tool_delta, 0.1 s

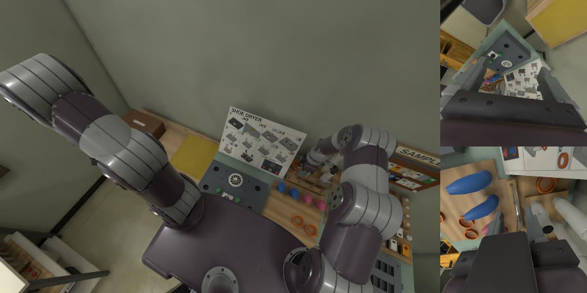R 414 811 361, 0 100 1, 45 -1 89, 40. L -296 616 308, 44 90 6, -14 1 99, 94. Base. Camera 969, 0 85 53, 100 0 0

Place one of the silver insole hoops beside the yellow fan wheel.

R500499500500500500460
